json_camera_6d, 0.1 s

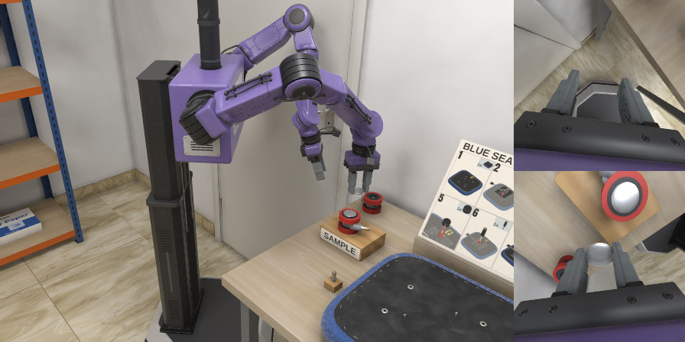R 314 53 1438, -1 89 46, -98 9 -19, 36. L 228 5 1656, 30 87 40, -18 46 -87, 55. Base. Camera 883, 0 -88 -47
{"right": {"position": [0.314, 0.053, 1.438], "rotation": [0.208, 0.455, -0.866, -0.978, 0.091, -0.188], "gripper": 0.036}, "left": {"position": [0.228, 0.005, 1.656], "rotation": [0.938, -0.187, -0.291, -0.178, 0.460, -0.870], "gripper": 0.055}, "base": [0.000, 0.000, 0.000]}

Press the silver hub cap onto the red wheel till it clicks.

{"right": {"position": [0.356, 0.049, 1.506], "rotation": [0.208, 0.460, -0.863, -0.978, 0.102, -0.181], "gripper": 0.026}, "left": {"position": [0.228, 0.005, 1.657], "rotation": [0.939, -0.186, -0.290, -0.178, 0.459, -0.870], "gripper": 0.055}, "base": [0.000, 0.000, 0.000]}
